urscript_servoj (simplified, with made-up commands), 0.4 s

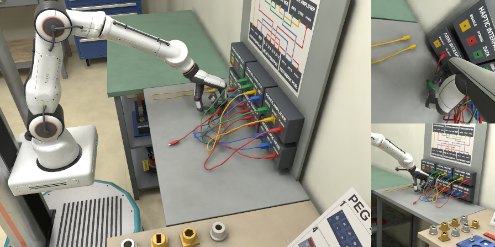R joints -10 13 108 -38 29 8, 679 62 11, 5 -30 -95, 97 23 -2, 8, tips 25 46 154, 25 88 156, 8 62 106, -14 57 94, -30 56 85. Torso joints 320. Base. Camera 428 -953 775, 11 78 -62, 99 -16 -3
servoj([-0.1823, 0.2242, 1.8839, -0.6687, 0.5022, 0.1400])
rq_move(241)
set_thumb([0.025, 0.046, 0.154])
set_index([0.025, 0.088, 0.156])
set_middle([0.008, 0.062, 0.106])
set_ring([-0.014, 0.057, 0.094])
set_little([-0.030, 0.056, 0.085])
set_torso([0.320])
set_base([0.000, 0.000, 0.0000])

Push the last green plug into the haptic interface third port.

servoj([-0.1827, 0.2261, 1.8828, -0.6702, 0.5069, 0.1399])
rq_move(240)
set_thumb([0.025, 0.046, 0.155])
set_index([0.025, 0.088, 0.157])
set_ring([-0.014, 0.058, 0.093])
set_little([-0.030, 0.055, 0.085])
set_base([0.000, 0.000, -0.0001])
